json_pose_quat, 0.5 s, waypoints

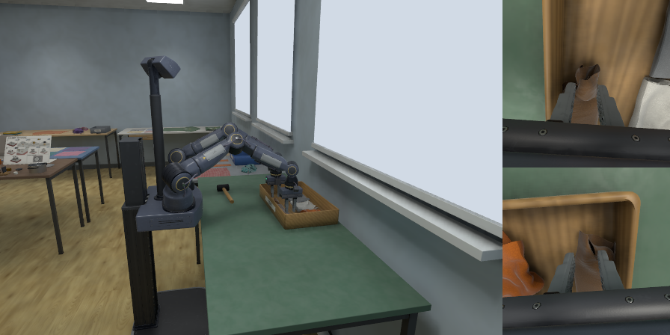R 629 -164 76, 0 0 -100, -100 -5 0, 29. L 615 72 76, 0 1 -100, 100 5 1, 27. Base. Camera 139 -1586 688, 19 95 -25, 98 -19 0
{"right": {"position": [0.629, -0.164, 0.076], "rotation": [0.001, -0.724, 0.690, 0.002], "gripper": 0.029}, "left": {"position": [0.615, 0.072, 0.076], "rotation": [0.001, -0.689, -0.725, -0.005], "gripper": 0.027}, "base": [0.000, 0.000, 0.000]}

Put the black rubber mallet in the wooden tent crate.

{"right": {"position": [0.624, -0.163, 0.115], "rotation": [0.007, -0.725, 0.689, -0.004], "gripper": 0.047}, "left": {"position": [0.612, 0.078, 0.115], "rotation": [0.001, -0.687, -0.726, -0.005], "gripper": 0.047}}
